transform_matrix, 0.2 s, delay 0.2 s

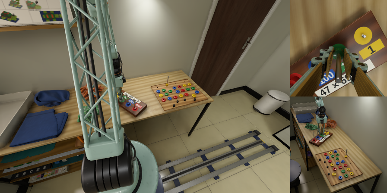R -51 -568 69, 0 0 -100, -16 -99 0, 27. Base. Head -108 44. Camera -45 132 727, -22 -69 -69, -95 31 0
matrix: 0.987 -0.162 -0.002 -0.051 -0.162 -0.987 0.002 -0.568 -0.003 -0.001 -1.000 0.069; gripper: 0.027
base: 0.000 0.000 0.000
head: -1.883 0.767

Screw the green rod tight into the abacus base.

matrix: 0.659 -0.752 -0.001 -0.051 -0.752 -0.659 0.002 -0.568 -0.003 -0.001 -1.000 0.067; gripper: 0.000
